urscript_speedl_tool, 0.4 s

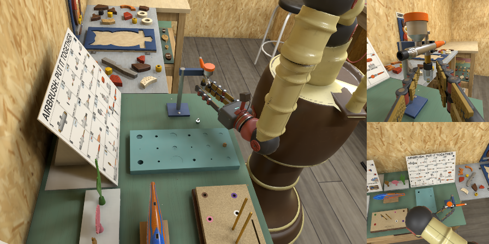R 132 592 806, -58 0 82, 82 1 58, 34. Base. Camera 713, 7 68 73, 100 -10 0

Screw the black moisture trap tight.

speedl(in_tool([-0.004, -0.020, 0.007, -1.66, 0.02, -0.01]), a=5)
rq_move(189)
set_base([0.000, 0.000, 0.000])
